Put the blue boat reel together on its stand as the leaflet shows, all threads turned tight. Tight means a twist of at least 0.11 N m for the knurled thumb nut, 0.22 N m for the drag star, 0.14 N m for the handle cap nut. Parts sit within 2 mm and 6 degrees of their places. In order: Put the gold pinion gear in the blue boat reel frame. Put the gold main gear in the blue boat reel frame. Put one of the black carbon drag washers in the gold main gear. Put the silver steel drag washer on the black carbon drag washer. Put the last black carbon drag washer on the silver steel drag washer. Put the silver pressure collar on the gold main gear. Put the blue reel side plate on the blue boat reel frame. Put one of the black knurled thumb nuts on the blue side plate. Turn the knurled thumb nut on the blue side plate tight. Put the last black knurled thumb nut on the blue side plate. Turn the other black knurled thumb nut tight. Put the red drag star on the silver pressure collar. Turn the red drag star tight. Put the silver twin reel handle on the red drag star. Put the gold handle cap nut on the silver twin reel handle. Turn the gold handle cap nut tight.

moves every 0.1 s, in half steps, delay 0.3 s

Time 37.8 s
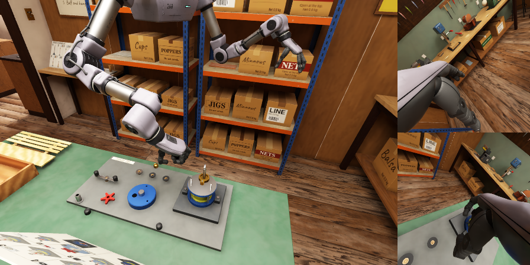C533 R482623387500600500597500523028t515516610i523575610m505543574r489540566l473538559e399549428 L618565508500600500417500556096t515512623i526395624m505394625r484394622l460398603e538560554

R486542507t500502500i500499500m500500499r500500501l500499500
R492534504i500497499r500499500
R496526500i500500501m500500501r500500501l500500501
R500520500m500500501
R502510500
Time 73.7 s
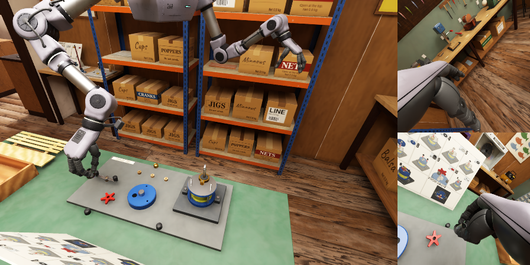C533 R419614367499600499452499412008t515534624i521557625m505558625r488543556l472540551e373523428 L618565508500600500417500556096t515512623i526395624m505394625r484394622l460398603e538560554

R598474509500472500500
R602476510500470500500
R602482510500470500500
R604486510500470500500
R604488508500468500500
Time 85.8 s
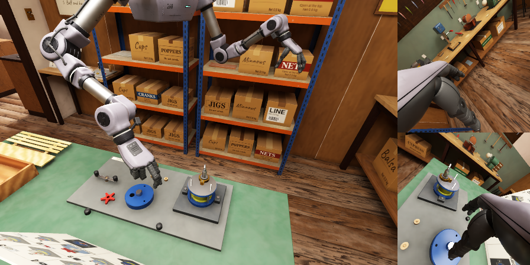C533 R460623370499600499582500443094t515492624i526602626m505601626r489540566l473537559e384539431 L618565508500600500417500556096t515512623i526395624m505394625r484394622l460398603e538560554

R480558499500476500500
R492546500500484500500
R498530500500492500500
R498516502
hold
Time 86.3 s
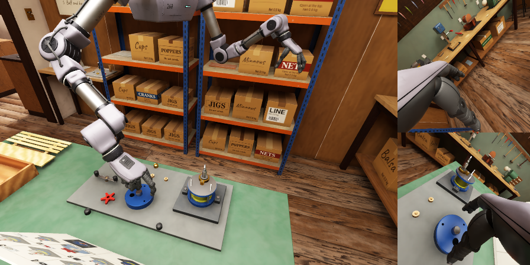C533 R452636370500600500595500469096t515487623i526602626m505607626r489540566l473537560e386539426 L618565508500600500417500556096t515512623i526395624m505394625r484394622l460398603e538560554

hold
hold
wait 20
R500514500
R500526498
R500528500
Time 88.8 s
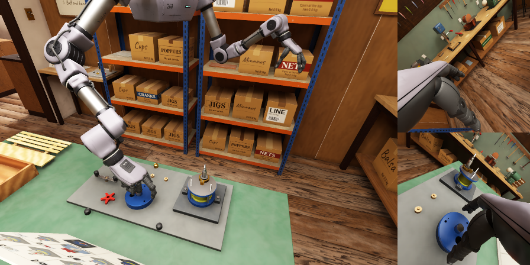C533 R452639370500600500596500471096t515487623i526602626m505607626r489540566l473537560e389541426 L618565508500600500417500556096t515512623i526395624m505394625r484394622l460398603e538560554

R500526500
R500520500
R498514500i500504499
R498506500500500500500
Ri500503499
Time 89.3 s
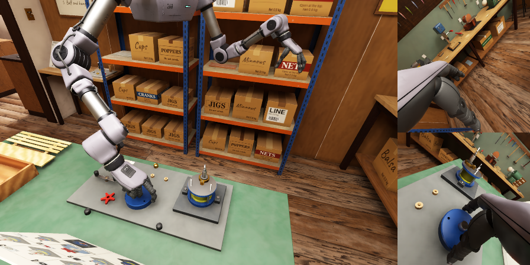C533 R452645370500600500596500471096t515487623i526603625m505607626r489540566l473537560e393545427 L618565508500600500417500556096t515512623i526395624m505394625r484394622l460398603e538560554

R500500500
Rt500507502i500496501m500498500
Rt500510502i499494502m500495500
hold
Rt500503501i500498501m500496500
Rt500506501i500496501m500499500
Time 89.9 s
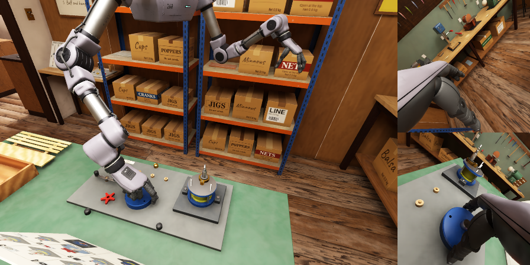C533 R452647370500600500596500471096t515487623i526607624m505607626r489540566l473537560e395546427 L618565508500600500417500556096t515512623i526395624m505394625r484394622l460398603e538560554

Rt501515503i499491503m500495501r500501498l500500498
Rt501525503i499488503m500491501r500500497
Rt501527503i499487503m500489501l500500497
Ri499486503r500500497
Rr500500497l500500498
Rl500500498
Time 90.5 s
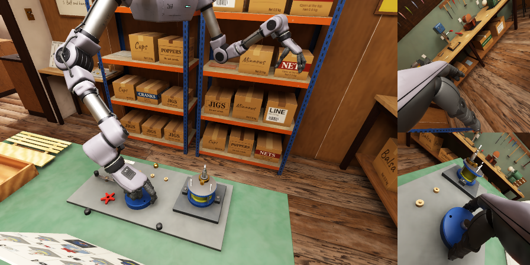C533 R451646370500600500596500471095t515493624i526604625m505602626r489540564l473537558e395546427 L618565508500600500417500556096t515512623i526395624m505394625r484394622l460398603e538560554

Ri499488503r500500497l500500498
hold
R500498500r500501497l500501498
R500480498
R502460498500504500500
R504442498500516500500t502524502i499486503m500489500r500501498l500501498
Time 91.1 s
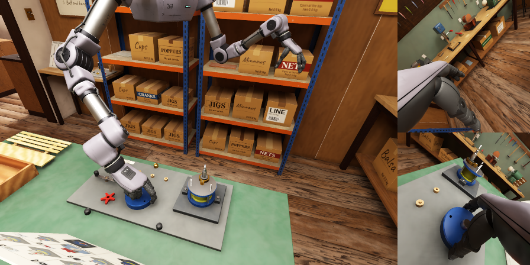C533 R452646370500600500596500471095t515493624i526603625m505602626r489540560l473537555e395546428 L618565508500600500417500556096t515512623i526395624m505394625r484394622l460398603e538560554

R512432501502528500500
R522430501502534500500
R532434500500538498500
R544434502498548498500r500501500l500501499
R552436501498556500500
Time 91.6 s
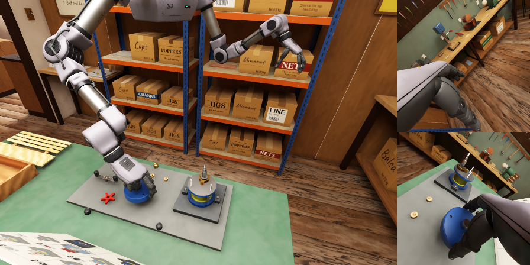C533 R453635370499600501592501460094t514494624i526603625m505602626r488542556l473539552e386540428 L618565508500600500417500556096t515512623i526395624m505394625r484394622l460398603e538560554

R564442500500562500500
R572446496498566500500
R578454498498570500500
R584460499500574500500
R590468499500576500500
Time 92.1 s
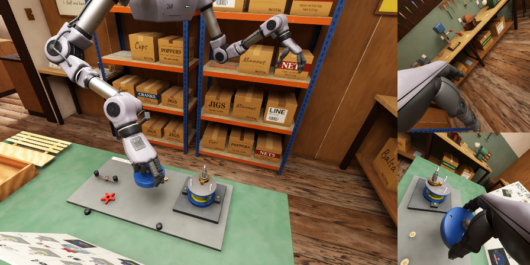C533 R463618370500600500568501427094t514494624i526603625m505602626r488543556l472540551e387543434 L618565508500600500417500556096t515512623i526395624m505394625r484394622l460398603e538560554

R590478499500574502500
R588484501502576502500
R588490501502578502500
R582496501500576502500
R572504502500572502500
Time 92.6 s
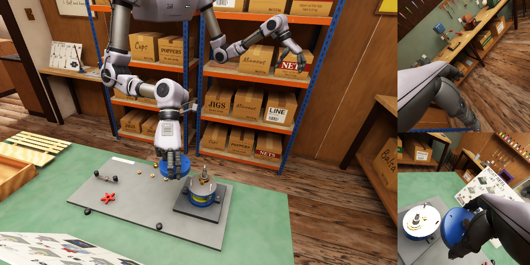C533 R487607369501600500499500400094t514494624i526603625m505602626r488543556l472540551e425565448 L618565508500600500417500556096t515512623i526395624m505394625r484394622l460398603e538560554

R550512503500560500500
R528514502500546500500
R510510501502526502500
hold
R502500500500500500500
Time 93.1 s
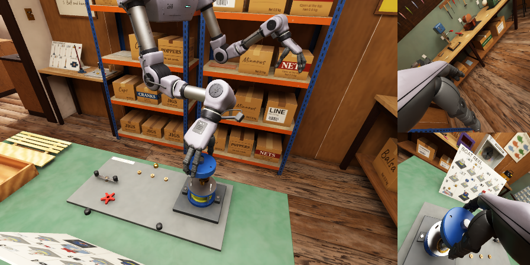C533 R506607369500600499437500423094t514494624i526603625m505602626r488543556l472540551e463563446 L618565508500600500417500556096t515512623i526395624m505394625r484394622l460398603e538560554

hold
R500502500
R502516500500500498500
R502532500
R500540500500500498500
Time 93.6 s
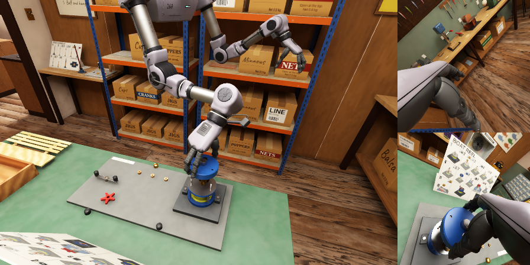C533 R508608370500600500428499430094t514494624i526603625m505602626r488543556l472540551e467561444 L618565508500600500417500556096t515512623i526395624m505394625r484394622l460398603e538560554

R500542500
R500528500
hold
hold
hold
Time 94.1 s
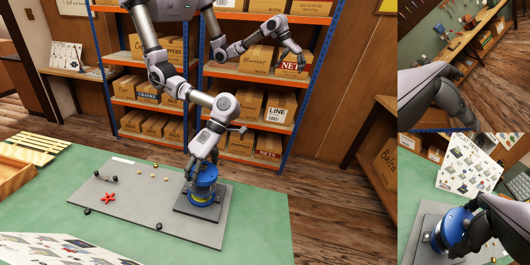C533 R508617369501600500428500431094t514494624i526603625m505602626r488543556l472540551e467561444 L618565508500600500417500556096t515512623i526395624m505394625r484394622l460398603e538560554

R500502500
R500506500500502500500
R500510500t503524503i499487503
R500514500
R500516500
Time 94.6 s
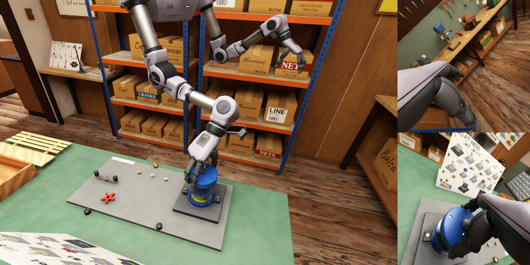C533 R508618370501600500428500431094t514494624i526603625m505602626r488543556l472540551e467561444 L618565508500600500417500556096t515512623i526395624m505394625r484394622l460398603e538560554

R500518500
R500520500
R500520500
R500518500
R500512500t500525502i499487503
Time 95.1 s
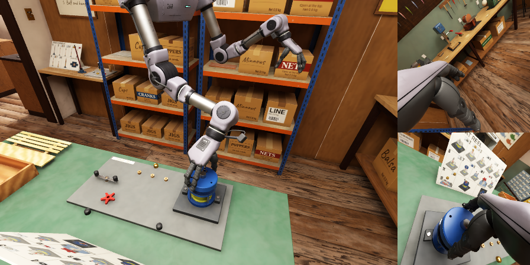C533 R508623370501600500427500431095t516493624i526603625m505602626r488543556l472540551e468561444 L618565508500600500417500556096t515512623i526395624m505394625r484394622l460398603e538560554

R500506500
R500502500
hold
hold
Rt501518503i499490503m500491501
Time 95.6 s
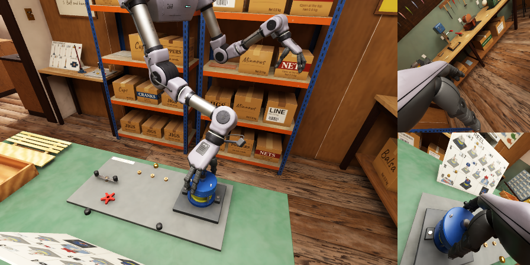C533 R508626370501600500428500431094t515494624i526604625m505602625r488543556l472540551e468561443 L618565508500600500417500556096t515512623i526395624m505394625r484394622l460398603e538560554

Rt500506501i500497501m500497500
Rt500499500i500499500m500501500
Ri500499500
Ri500501500m500502500
R502500502502500500500t500502501m500502500
Rt501500500i500503499m500502500
R500500500t501499500i500503499
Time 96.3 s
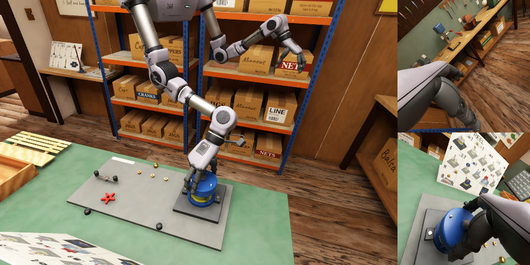C533 R508626369501600499428500431096t514490623i526605625m505603626r488543556l472540551e468561443 L618565508500600500417500556096t515512623i526395624m505394625r484394622l460398603e538560554

hold
Rt500499500
Rt500499499i500499500r500499502l500499502
Rm500501500r500498504l500499504
Rt500499500i500499501r500499505l500499504
Rt500499500r500499505l500499505
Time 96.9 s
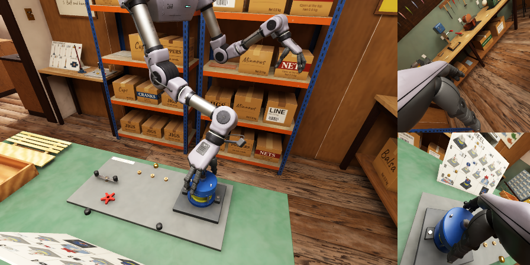C533 R508626370501600500428501431096t515489623i526608623m505605626r488543556l472540551e469560443 L618565508500600500417500556096t515512623i526395624m505394625r484394622l460398603e538560554

R500496500i500499501r500499505l500499504
R500478500r500499505l500499504
R500456500t500506502i500498501m500499500l500499503
R494430500500504500500t500510501i500495501m500495499
R482420497500510502500t500513501i499492501m500492500
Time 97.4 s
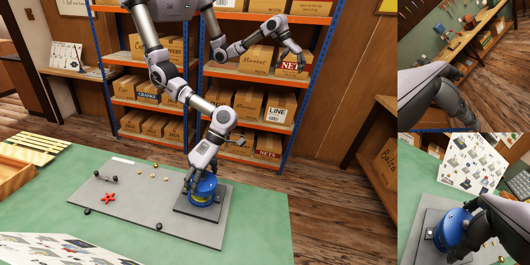C533 R508625370501600500428501431096t515488623i526606624m505606626r489540563l473538557e468561443 L618565508500600500417500556096t515512623i526395624m505394625r484394622l460398603e538560554

R452434491500518502500t500512500i499490500m500489500
R423462488500524502500t500510500i499494499m500489500
R407484487500524502500t500510500m500489500
R403496485500522502500t500511500i500496499m500489500
R401504484500520502500t500511500i499493500m500489500
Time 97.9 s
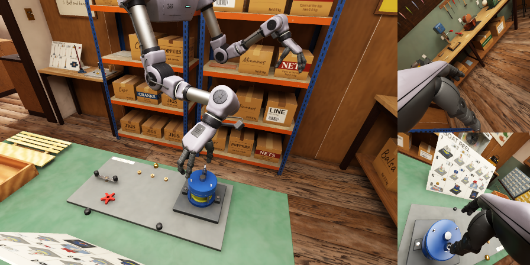C533 R503609369501600500423500437081t515501624i525596627m505598625r489540566l473537560e464562443 L618565508500600500417500556096t515512623i526395624m505394625r484394622l460398603e538560554

R401508484500520502500t500511500i499490500m500489500
R405512487500520502500t500510500i499489500m500489500
R405516487500518502500t500509500i499489500m500488500
R403520485500518502500t500502500i499489500m500493500
R403522485500518502500t500502500i499489500m500495500
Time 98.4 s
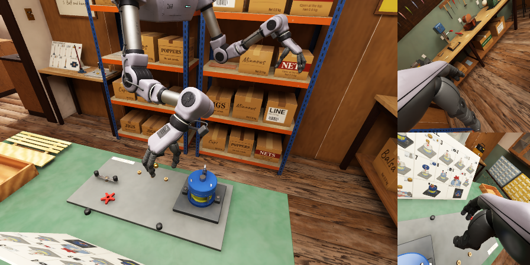C533 R474608364499600499410499456049t515518625i524584626m505579625r489540566l473537560e444564437 L618565508500600500417500556096t515512623i526395624m505394625r484394622l460398603e538560554

R405524485500518502500t500502500i499494500m500497500
R407528487500518502500t500501500i500499500m500499500
R407530487500518502500t500507499i500497499m500496499r500500499l500500499
R411534487500518500500t500501500i500498500m500499500r500500501l500501500
R411540487500518500500t500504499i500496499m500498499r500499500
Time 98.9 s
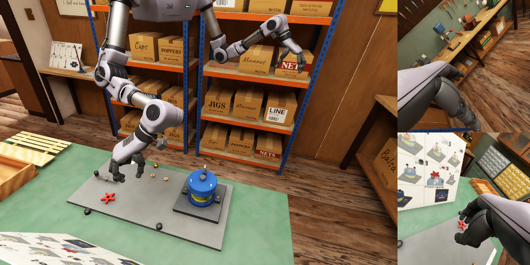C533 R448615360498600499404498472030t515524625i522569626m505569625r489540566l473537560e422560430 L618565508500600500417500556096t515512623i526395624m505394625r484394622l460398603e538560554

R413544487500518502500t500498500i500500501m500501500r500500501l500500501
R419550487500518502500i500501500
R426556490500518500500i500501500
R440560491500518500500
R456560492500516502500
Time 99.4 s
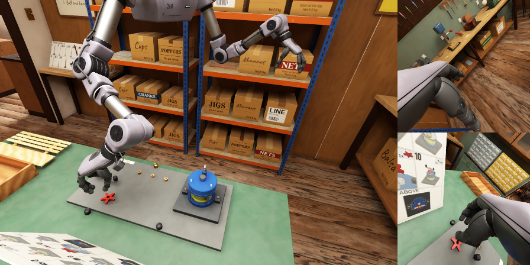C533 R423626356497600500401497489025t515527624i522567626m505567625r489540566l473538560e408553425 L618565508500600500417500556096t515512623i526395624m505394625r484394622l460398603e538560554

R478552497500510502500
R494538502500506502500
R500520502
hold
hold
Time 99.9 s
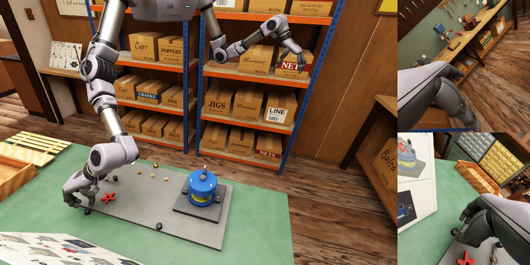C533 R411640354496600501400496502027t515526624i522568625m505568625r489540566l473538560e415554422 L618565508500600500417500556096t515512623i526395624m505394625r484394622l460398603e538560554

hold
R500514500
R500526498
R500530500498500500500
R500526500
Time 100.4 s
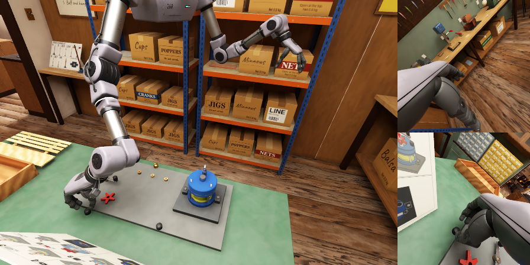C533 R411642355496600501400495503027t515526624i522568625m505568625r489540566l473538560e418555422 L618565508500600500417500556096t515512623i526395624m505394625r484394622l460398603e538560554

R500520502
R500510500
R500504498
R498502500
hold
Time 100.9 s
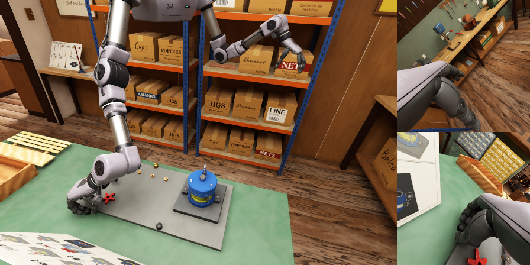C533 R411650355496600500400496503027t515526624i522568625m505568625r489540566l473538560e427556421 L618565508500600500417500556096t515512623i526395624m505394625r484394622l460398603e538560554

Rt500501500i500499500m500499500
Rt500505500i500495500m500496500
Rt500508500i499492500m500492500
Rt500504500i500496500m500496500
Rt500504500i500495500m500496500
Rt500504500i500497500m500496500
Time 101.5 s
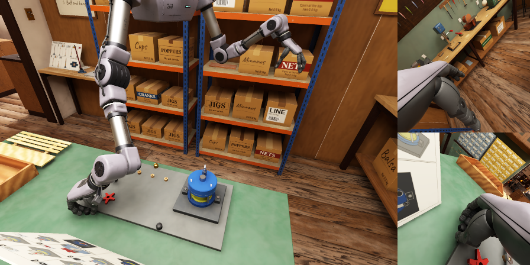C533 R411650354496600500400496503025t515526624i522567625m505567625r489540566l473538560e428556420 L618565508500600500417500556096t515512623i526395624m505394625r484394622l460398603e538560554

hold
Rt500502499m500499499l500500499
Rt501509497i500497499m500497498r500500498l500500498
Rt502515495i500494498m500494497r500500497l500500497
Rt502515495i499493497m500493497
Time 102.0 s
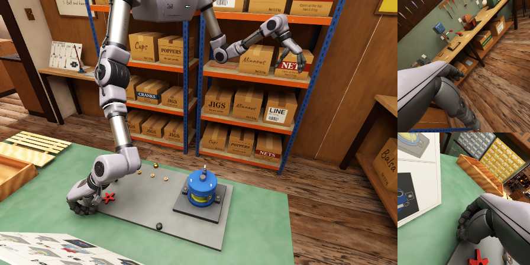C533 R411650354496600500400496503013t515532625i522559625m505561626r489540566l473538560e427556420 L618565508500600500417500556096t515512623i526395624m505394625r484394622l460398603e538560554

Rt501510497i500495498r500500497l500500497
Rr500500497
Rl500500498
Rr500500497l500500498
R500496500
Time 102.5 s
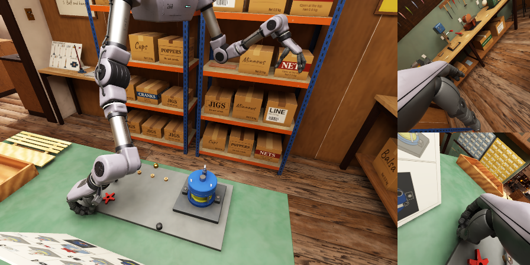C533 R411650354496600500400496503010t515534624i521558625m505561625r489540563l473538556e428556420 L618565508500600500417500556096t515512623i526395624m505394625r484394622l460398603e538560554

R500476498500498500500t500509497r500501497l500501498
R502454498500492500500
R512434501500474500500t500510497r500501498l500501498
R528422506500456500500t501513496i500495498m500492497r500501498
R547422511502444500500t501515495i500494498m500491496l500501498
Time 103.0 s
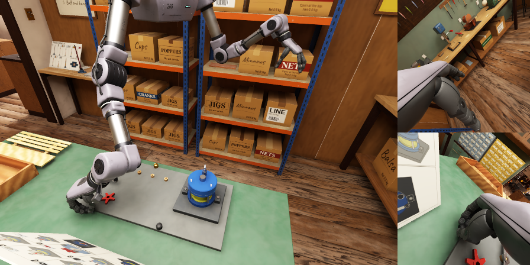C533 R411646354496600499400496502010t515534624i521558625m505561625r488541559l473538553e424556421 L618565508500600500417500556096t515512623i526395624m505394625r484394622l460398603e538560554

R567428512502434498500r500501499
R579442512500434498500r500501499l500501499
R589450515500432500500l500501500
R593460515500432500500
R595466515500432498500
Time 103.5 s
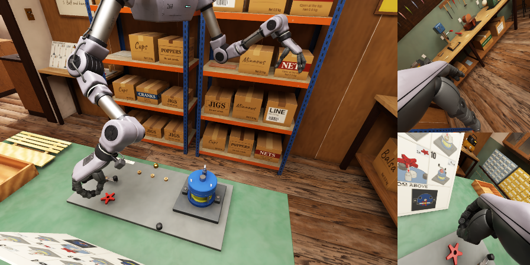C533 R423627356496600498410495456010t515534624i521557624m505561625r488542556l472539551e402551430 L618565508500600500417500556096t515512623i526395624m505394625r484394622l460398603e538560554

R597472515500432498500
R597476515500434500500
R601480516500434498500
R601486514500434498500
R601490514500432498500
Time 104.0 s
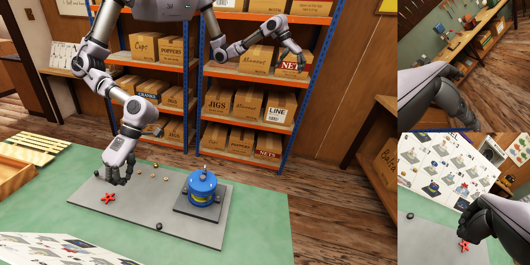C533 R449617361498600496454495411010t515534624i521557624m505561625r488543556l472540551e400554438 L618565508500600500417500556096t515512623i526395624m505394625r484394622l460398603e538560554

R601492516500430498500
R601496516500428498500
R601500516500426498500
R595508513500422498500
R586514511500422498500
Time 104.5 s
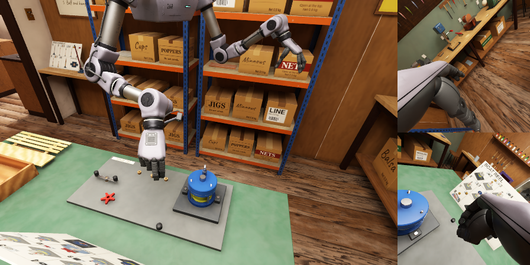C533 R473613365500600496510496401010t515534624i521557624m505561625r488543556l472540551e407559443 L618565508500600500417500556096t515512623i526395624m505394625r484394622l460398603e538560554

R562518507500432498500
R536522504500450498500
R514518501500470498500
hold
R500502500502498498500t501513496i500496499
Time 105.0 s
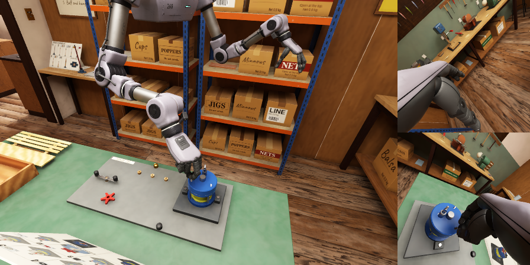C533 R498616368503600497574496433010t515534624i521557624m505561625r488543556l472540551e417562440 L618565508500600500417500556096t515512623i526395624m505394625r484394622l460398603e538560554

Rt501510497i500497499m500493497
hold
Ri500497499
R500502500498500502500
R498506502
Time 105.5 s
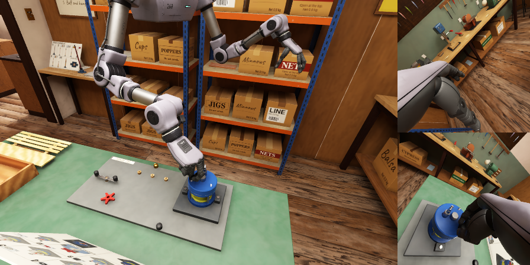C533 R499618369504600498580495440010t515534624i521558625m505561625r488543556l472540551e418561438 L618565508500600500417500556096t515512623i526395624m505394625r484394622l460398603e538560554

R500510502498500502500
R500512500
R500510500
R500508500500502500500
R500506500500520500500
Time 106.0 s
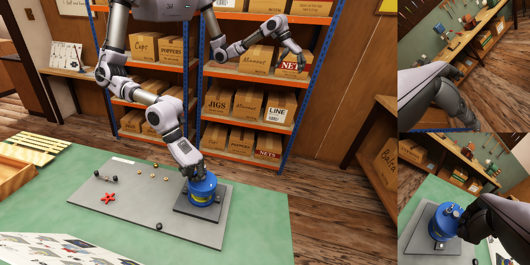C533 R498620369503600497580496440010t515534624i521558625m505561625r488543556l472540551e418562439 L618565508500600500417500556096t515512623i526395624m505394625r484394622l460398603e538560554

R502502500500546500500i500496499
R502502498500574500500t500512496i500495499m500492497
R504502498500596502500t501514495i500495498m500491496
R504502496500608502500t501515495i500494498
R502502496498614502500m500490496
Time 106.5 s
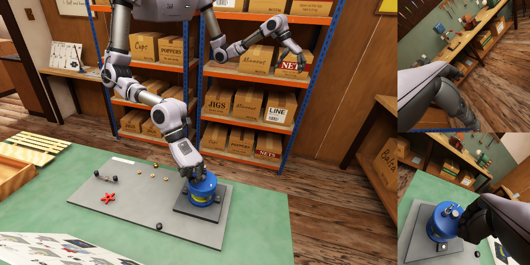C533 R499621368502600496563496423010t515534624i521558625m505561625r488543556l472540551e422564443 L618565508500600500417500556096t515512623i526395624m505394625r484394622l460398603e538560554

R500500496498614502500
R500500496500614502500
R498502496500616502500
R498502496500616502500
R496500496500614502500
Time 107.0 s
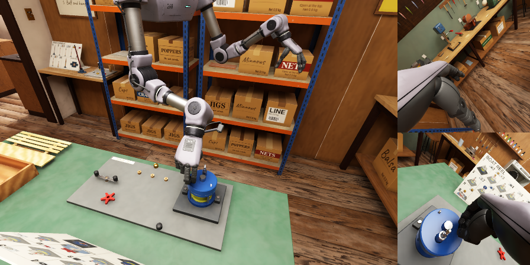C533 R499621367499600497467496406010t515534624i521557625m505561625r488543556l472540551e446567450 L618565508500600500417500556096t515512623i526395624m505394625r484394622l460398603e538560554

R496500496502612502500
R496500498502600502500
R496500500502578500500
R498500500502548500500
hold
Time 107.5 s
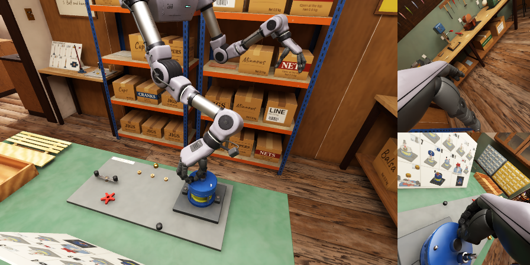C533 R498621366496600500402496483010t514534624i521557625m505561625r488543556l472540551e473556433 L618565508500600500417500556096t515512623i526395624m505394625r484394622l460398603e538560554

Rt502513496i500497499m500491496
R500500502500500500500t502509497i500498499m500492496
hold
hold
R500500500t501509498m500494498
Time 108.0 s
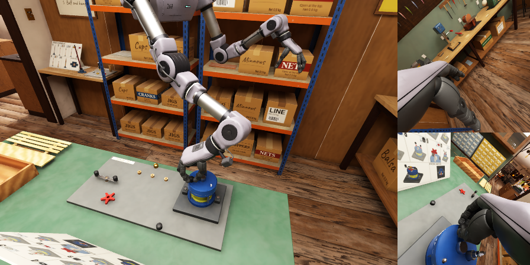C533 R498621366496600501401496512010t514534624i521557625m505561625r488543556l472540551e480548424 L618565508500600500417500556096t515512623i526395624m505394625r484394622l460398603e538560554

Rt500504499i500499500m500497499
Rt499500500i500501500m500501500
Rt500499500
Ri500501500m500501500
Rt500499500i500501500m500501500
Rt500498500i500503500m500502500
Rt500497500m500503500
Rm500502500
Ri500503500r500498504l500499503
Ri500503500r500497506l501498505
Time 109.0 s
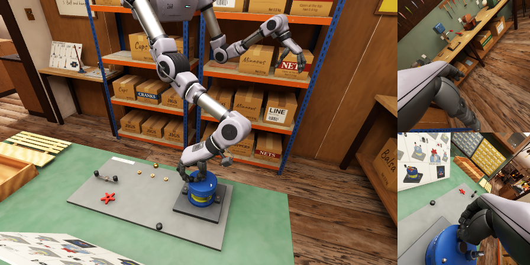C533 R498621366496600501401496512015t515532624i522560625m505563625r488543556l472540551e480548425 L618565508500600500417500556096t515512623i526395624m505394625r484394622l460398603e538560554

R500498502500478500500t500499500r500497507l501498506
R500496506498448500500r500499506l500499505
R499498510498420500500i500501500r500500505
R500498508500400500500l500500502
R500496502500390500500
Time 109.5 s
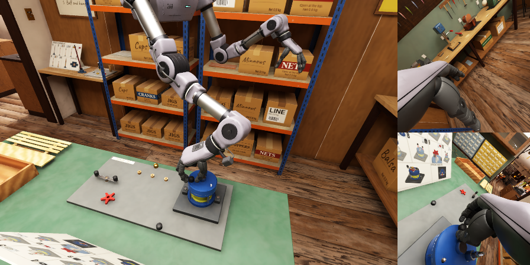C533 R498621366496600501400496505021t515529624i522564625m505565625r489540561l473538556e478550426 L618565508500600500417500556096t515512623i526395624m505394625r484394622l460398603e538560554

R500498502498386500500
R498498502498386500500
R498500502498386500500
R500500500498386498500
R500500500500386498500
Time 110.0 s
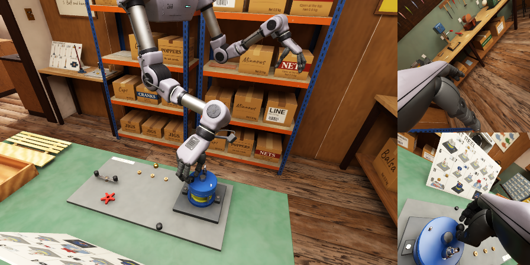C533 R498620367497600498427496432022t515528624i522565625m505565625r489540566l473538559e458564445 L618565508500600500417500556096t515512623i526395624m505394625r484394622l460398603e538560554

R498500500500388498500
R498502498500390498500i500501500
R500504500500408496500t500504500i500498500m500496500
R502502498500430496500
R500502500500458498500m500496500
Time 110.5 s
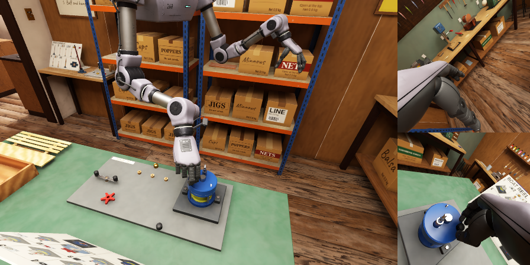C533 R498620368500600496535497406022t515528624i522565625m505565625r489540566l473538559e430566448 L618565508500600500417500556096t515512623i526395624m505394625r484394622l460398603e538560554

Rt500501500i500497500m500496500
Rt500499500
Rt500498500i500497500m500499500
Ri500497500m500501500
R502500500500520498500i500497500
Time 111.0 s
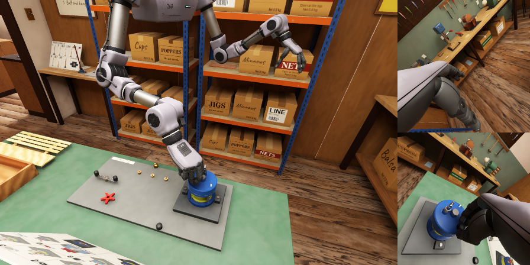C533 R498621368503600497578496438016t515531624i522563625m505561625r489540566l473538559e419562439 L618565508500600500417500556096t515512623i526395624m505394625r484394622l460398603e538560554

R502500500500546500500t500506499i500499500m500497499
R502502502502574500500t501512497i500497499m500494498r500500497l500500498
R502502500500596500500t502517495i500494498m500491497
R502502500498608502500m500492497r500500497l500500497
R502500498498612502500t502515495i499493497m500492497r500500497
